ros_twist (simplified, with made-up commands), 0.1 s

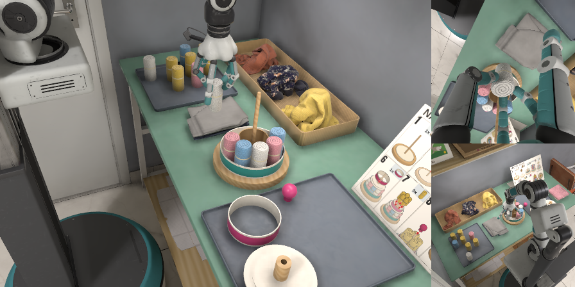R 500 -90 1010, 0 1 -100, 94 -34 0, 38, tips 0 -26 146, 100 -32 140, 16 22 145, -16 22 146, -94 -31 143. Base. Camera 91 -933 1574, 34 69 -65, 91 -42 3

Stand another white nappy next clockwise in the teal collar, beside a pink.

twist: {linear: {x: 0.042, y: -0.208, z: 0.024}, angular: {x: -0.01, y: -0.01, z: -0.25}}
gripper: {position: 0.023}
thumb: {thumb_x: 0.000, thumb_y: 0.000, thumb_z: 0.000}
index: {index_x: 0.000, index_y: 0.000, index_z: 0.000}
middle: {middle_x: 0.000, middle_y: 0.000, middle_z: 0.000}
ring: {ring_x: 0.000, ring_y: 0.000, ring_z: 0.000}
little: {little_x: 0.000, little_y: 0.000, little_z: 0.000}
cmd_vel: {linear: {x: 0.000, y: 0.000}, angular: {z: 0.00}}
